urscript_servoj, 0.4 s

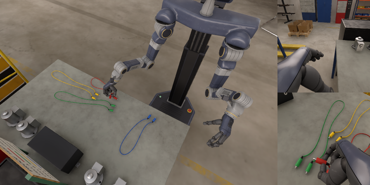R joints 44 21 -28 96 2 -84 66, 516 -362 880, 30 36 -88, 34 -90 -26, 1, tips 18 35 106, 19 57 108, 6 45 63, -10 43 56, -22 42 51. L joints 25 21 4 115 32 -86 19, 511 277 1037, 37 -52 -77, -89 -43 -14, 96, tips 15 12 123, 21 -106 124, 4 -106 125, -13 -107 122, -28 -104 102. Torso joints 611. Base. Camera 955 117 1838, -49 -28 -82, -51 86 1
servoj([0.7669, 0.3732, -0.4881, 1.6675, 0.0413, -1.4733, 1.1470]) # right
rq_move(252) # right
set_thumb([0.018, 0.035, 0.106]) # right
set_index([0.019, 0.057, 0.108]) # right
set_middle([0.006, 0.045, 0.063]) # right
set_ring([-0.010, 0.043, 0.056]) # right
set_little([-0.022, 0.042, 0.051]) # right
servoj([0.4419, 0.3604, 0.0720, 2.0077, 0.5589, -1.5046, 0.3386]) # left
rq_move(0) # left
set_thumb([0.015, 0.012, 0.123]) # left
set_index([0.021, -0.106, 0.124]) # left
set_middle([0.004, -0.106, 0.125]) # left
set_ring([-0.013, -0.107, 0.122]) # left
set_little([-0.028, -0.104, 0.102]) # left
set_torso([0.611])
set_base([0.000, 0.000, 0.0000])

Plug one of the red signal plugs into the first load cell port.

servoj([0.5565, 0.5096, -0.4253, 1.5152, -0.1115, -1.6294, 1.7488]) # right
rq_move(255) # right
set_thumb([0.020, 0.053, 0.095]) # right
set_index([0.022, 0.039, 0.097]) # right
set_little([-0.021, 0.041, 0.051]) # right
set_base([0.000, 0.000, 0.0002])
